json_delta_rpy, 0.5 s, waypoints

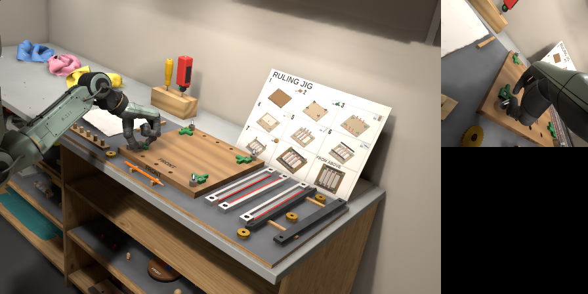R 540 -11 803, 14 -24 -96, 98 -7 16, 3, tips 23 39 129, 25 68 131, 8 54 76, -13 52 67. Base. Camera -309 -936 1406, 72 55 -42, 64 -76 12

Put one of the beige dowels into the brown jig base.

{"arm": {"position": {"x": -36.1, "y": 56.2, "z": 35.5}, "rotation": {"roll": 13.7, "pitch": 8.1, "yaw": 2.6}, "grip": 0.11, "thumb": {"thumb_x": -0.5, "thumb_y": -4.7, "thumb_z": -0.1}, "index": {"index_x": -1.0, "index_y": 10.3, "index_z": 0.1}, "middle": {"middle_x": -1.0, "middle_y": -1.1, "middle_z": 11.1}, "ring": {"ring_x": 0.1, "ring_y": -3.2, "ring_z": 10.7}}}
